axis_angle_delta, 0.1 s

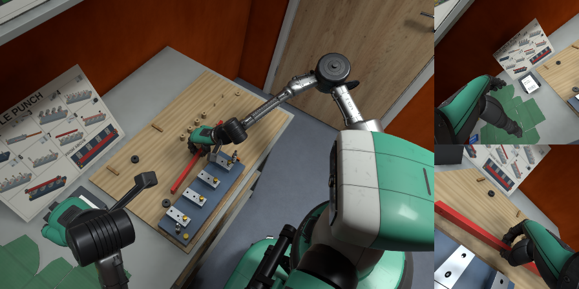R 539 -95 896, 2 -1 -100, 100 8 2, 6, tips 15 36 124, 22 57 125, 8 57 125, -10 40 60, -21 40 54. L 492 339 1221, 0 0 -100, -100 0 0, 96, tips 15 12 123, 21 -106 124, 4 -106 125, -13 -107 122, -28 -104 102. Base. Camera 228 393 1813, 25 -50 -83, -83 -55 8

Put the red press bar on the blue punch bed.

right position: 0.5 -4.9 0.7; rotation: 0.03 -0.48 -0.88 2.3; gripper: 0.0; thumb: 0.4 3.0 -1.5; index: -0.2 -1.5 -0.7; middle: -0.3 -1.4 -0.7; ring: 0.0 0.1 -0.3; little: 0.0 0.1 -0.2
left position: 0.0 -0.1 0.0
base: 0.0 0.0 0.0
